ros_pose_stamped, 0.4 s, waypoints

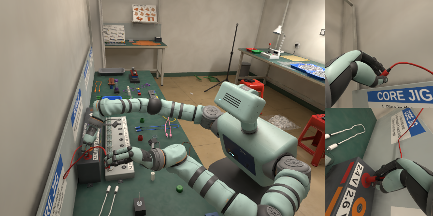R 779 -285 140, 31 -14 -94, 58 81 7, 0, tips 13 36 103, 21 50 106, 6 41 105. L 759 60 344, 92 -27 -29, -38 -39 -84, 7, tips 12 -29 105, 20 -48 105, 4 -48 105. Base. Camera 863 528 747, -43 -78 -45, -89 46 5
right_pose: {position: {x: 0.7790, y: -0.2850, z: 0.1403}, orientation: {x: 0.306, y: 0.937, z: -0.017, w: 0.171}}
right_gripper: {position: 0.0000}
right_thumb: {thumb_x: 0.0132, thumb_y: 0.0360, thumb_z: 0.1033}
right_index: {index_x: 0.0207, index_y: 0.0501, index_z: 0.1058}
right_middle: {middle_x: 0.0056, middle_y: 0.0407, middle_z: 0.1046}
left_pose: {position: {x: 0.7595, y: 0.0595, z: 0.3437}, orientation: {x: -0.626, y: 0.505, z: -0.550, w: 0.225}}
left_gripper: {position: 0.0068}
left_thumb: {thumb_x: 0.0122, thumb_y: -0.0285, thumb_z: 0.1048}
left_index: {index_x: 0.0197, index_y: -0.0481, index_z: 0.1050}
left_middle: {middle_x: 0.0043, middle_y: -0.0477, middle_z: 0.1054}
base: {forward: 0.0000, left: 0.0000, turn_left: 0.000}

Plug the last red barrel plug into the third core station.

right_pose: {position: {x: 0.7749, y: -0.2821, z: 0.1562}, orientation: {x: 0.305, y: 0.937, z: -0.016, w: 0.171}}
right_thumb: {thumb_x: 0.0141, thumb_y: 0.0426, thumb_z: 0.1006}
right_index: {index_x: 0.0191, index_y: 0.0419, index_z: 0.1030}
right_middle: {middle_x: 0.0049, middle_y: 0.0369, middle_z: 0.1024}
left_pose: {position: {x: 0.7578, y: 0.0597, z: 0.3450}, orientation: {x: -0.625, y: 0.505, z: -0.551, w: 0.226}}
left_gripper: {position: 0.0000}
left_thumb: {thumb_x: 0.0138, thumb_y: -0.0455, thumb_z: 0.0988}
left_index: {index_x: 0.0181, index_y: -0.0392, index_z: 0.1014}
left_middle: {middle_x: 0.0042, middle_y: -0.0397, middle_z: 0.1015}
base: {forward: 0.0002, left: -0.0001, turn_left: 0.000}
